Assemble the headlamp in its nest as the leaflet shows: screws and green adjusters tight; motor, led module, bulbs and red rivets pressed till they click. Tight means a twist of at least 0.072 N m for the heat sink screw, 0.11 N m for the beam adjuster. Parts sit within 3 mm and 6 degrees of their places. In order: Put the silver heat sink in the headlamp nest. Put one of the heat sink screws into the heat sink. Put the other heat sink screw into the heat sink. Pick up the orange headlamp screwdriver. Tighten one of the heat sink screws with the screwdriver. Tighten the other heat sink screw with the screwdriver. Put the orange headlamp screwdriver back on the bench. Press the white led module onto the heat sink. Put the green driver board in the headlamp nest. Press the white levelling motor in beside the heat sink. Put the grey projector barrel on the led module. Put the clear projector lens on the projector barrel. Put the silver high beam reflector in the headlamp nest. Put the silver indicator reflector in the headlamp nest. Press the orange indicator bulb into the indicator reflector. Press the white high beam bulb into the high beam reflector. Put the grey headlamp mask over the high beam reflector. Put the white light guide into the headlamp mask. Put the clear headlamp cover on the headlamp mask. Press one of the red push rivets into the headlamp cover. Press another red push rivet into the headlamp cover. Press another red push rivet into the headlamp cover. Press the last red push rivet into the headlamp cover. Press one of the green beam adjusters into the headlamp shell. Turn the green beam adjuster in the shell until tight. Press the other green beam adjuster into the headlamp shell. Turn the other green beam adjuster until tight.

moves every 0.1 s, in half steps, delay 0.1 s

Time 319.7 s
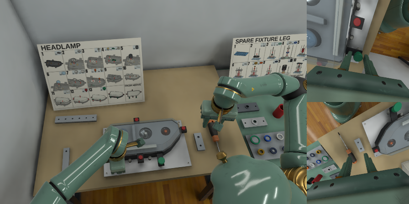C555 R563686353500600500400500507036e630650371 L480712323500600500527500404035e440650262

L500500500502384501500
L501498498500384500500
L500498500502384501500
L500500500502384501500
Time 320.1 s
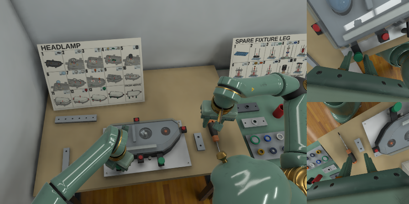C555 R563686353500600500400500507036e630650371 L479711323500600499591500459035e439654263

L501500498502382501500
L501500498502386501500
L502500499502384501500
L502498499502384501500
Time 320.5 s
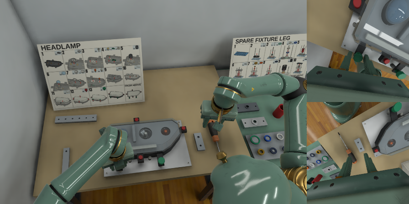C555 R563686353500600500400500507036e630650371 L479712323500600500590500544035e438658263

L501498498500384500500
L501500498500384500500e501512504
L500500500500394500500
L501500498500436500500
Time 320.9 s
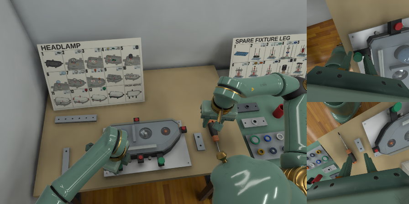C555 R563686353500600500400500507036e630650371 L479712323500600500525500597035e438662263

hold
hold
L502498501499500502479
hold
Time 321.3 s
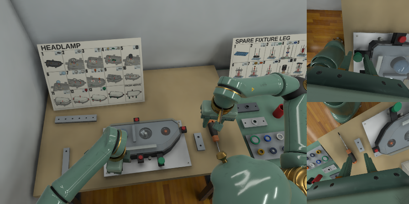C555 R563686353500600500400500507036e630650371 L479712323500600500506500600035e438663264

hold
hold
hold
L500500500500530500500
L500500500500572500500
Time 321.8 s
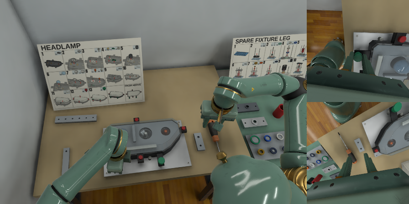C555 R563686353500600500400500507036e630650371 L480712323500600500509500600026e438663264

L500500500501598498500
L500500500501606498500
L500500500498606499500
L500500500498606499500
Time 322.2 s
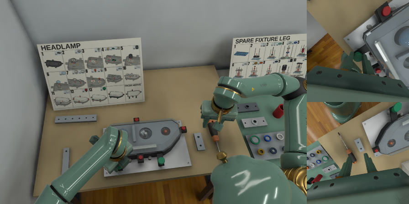C555 R563686353500600500400500507036e630650371 L480712323500600500573500569026e438660263

L500500500498606499500
L500500500500606500500
L500500500500606500500
L500500500498608499500
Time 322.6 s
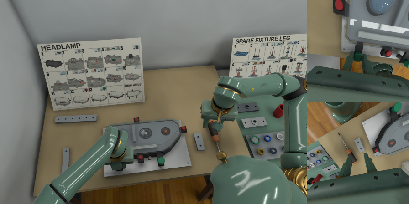C555 R563686353500600500400500507036e630650371 L480712323500600500600500495026e438656263

L500500500498594499500
L499500502500576500500
L500500500500566500500
L500500500498564499500
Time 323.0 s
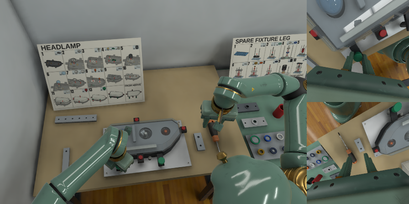C555 R563686353500600500400500507036e630650371 L480712323500600500572500430025e439653263

L500500500498562499500
L500500500498562499500
L500500500498562499500
L500500500498564499500
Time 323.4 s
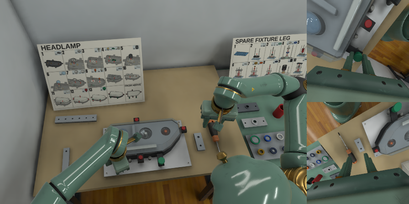C555 R563686353500600500400500507036e630650371 L480712323500600500537500407026e439652263

L500500500500552500500
L500500500500492500500
hold
hold
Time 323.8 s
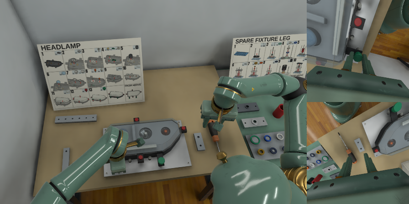C555 R563686353500600500400500507036e630650371 L480712323500600500523500403025e439651263

hold
hold
L500500500500508500500
L500500500500518500500
L500500500498522499500
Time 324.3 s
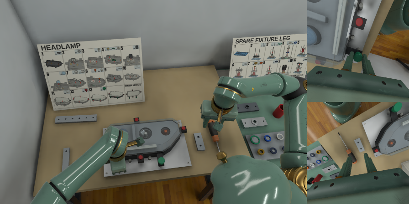C555 R563686353500600500400500507036e630650371 L480712323500600500519500402025e439651262

L500500500498522499500
L500500500500514500500
hold
hold
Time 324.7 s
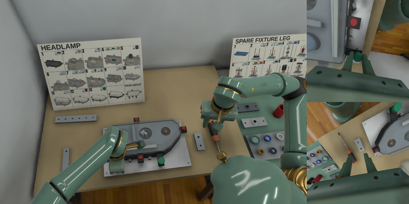C555 R563686353500600500400500507036e630650371 L480712322500600500508500400026e439651262

L502500501500502500515
L502500501500502500511
hold
hold
